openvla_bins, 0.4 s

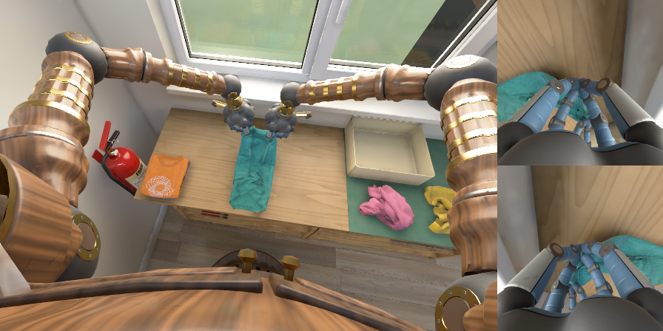R 122 -154 1016, -9 29 95, -65 71 -28, 5, tips 0 -9 179, 14 3 180, 0 16 175, -12 3 180. L -23 -175 1026, 15 33 93, -37 -86 36, 7, tips 0 9 179, 10 -2 180, -2 -18 178, -9 -1 181. Base. Camera 1790, 0 -47 -88

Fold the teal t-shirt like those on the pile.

122 147 91 130 109 90 0 128 128 128 128 128 128 128 128 128 128 128 128 122 147 91 131 146 166 0 128 128 128 128 128 128 128 128 128 128 128 128 128 128 128
